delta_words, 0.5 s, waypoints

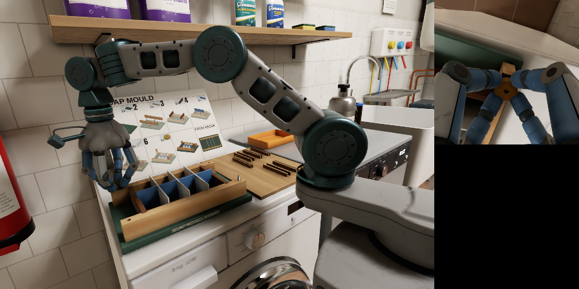R -275 246 515, 0 100 0, -9 -1 100, 22, tips 0 -21 156, 20 0 156, 0 20 156, -20 0 156. Base. Camera 327, -2 30 95, 100 7 0

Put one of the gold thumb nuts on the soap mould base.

R right 1 down 1 near 1 cw 60 close 15t500512494i478499488m500481490r521499489 B500500500
